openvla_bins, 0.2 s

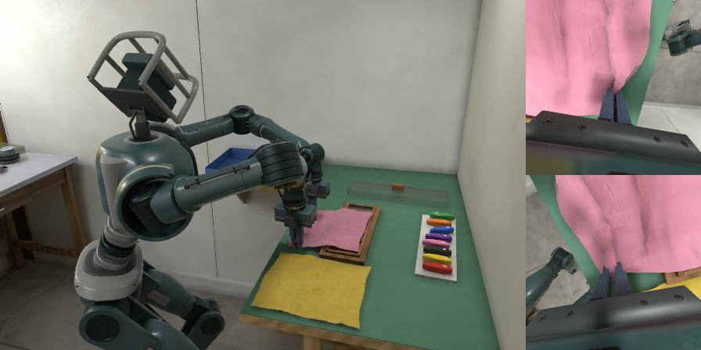R 101 192 1281, 10 87 49, 89 15 -44, 8. L 159 129 1442, 2 93 36, -90 -14 41, 3. Base. Camera 658, -3 -93 -36

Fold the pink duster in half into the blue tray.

128 127 128 128 128 128 13 128 127 127 128 128 128 13 128 128 128
